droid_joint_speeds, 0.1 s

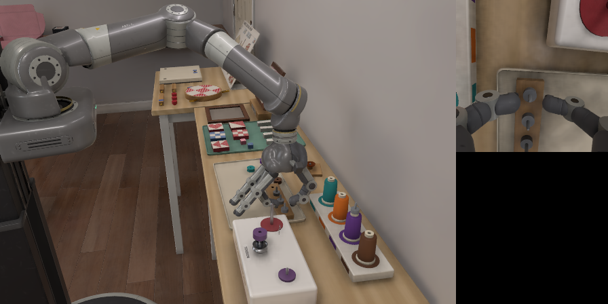R joints -28 83 -70 96 57 75 102, 596 -210 888, -4 -13 -99, -99 11 3, 26, tips 0 -26 158, 30 125 157, 0 23 160, -30 124 157. Torso joints 872. Base. Camera 240 -997 1485, 23 86 -46, 96 -28 -4

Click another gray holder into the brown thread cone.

[0.02, 0.09, 0.06, -0.04, 0.10, -0.07, 0.02, 0.88, 0.000, 0.000, 0.000, 0.000, 0.000, 0.000, 0.000, -0.013, -0.001, 0.000, 0.000, 0.000, 0.000, 0.000, 0.000, 0.00]
